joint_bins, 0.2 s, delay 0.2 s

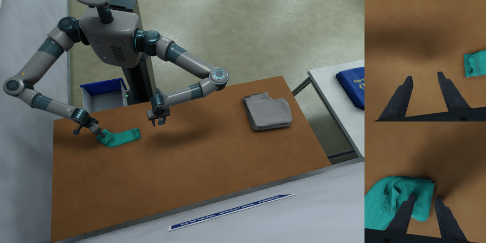R joints 82 26 -102 108 -105 72 -67, 544 -48 842, 5 9 -99, -47 -88 -10, 44. L joints 93 71 -102 135 84 -79 93, 429 337 944, 4 -6 -100, 49 -87 7, 54. Torso joints 731. Base. Camera 847 528 2034, -39 -4 -92, -18 98 4

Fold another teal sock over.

128 128 128 127 128 128 128 75 128 128 128 128 128 128 128 108 128 128 128 128
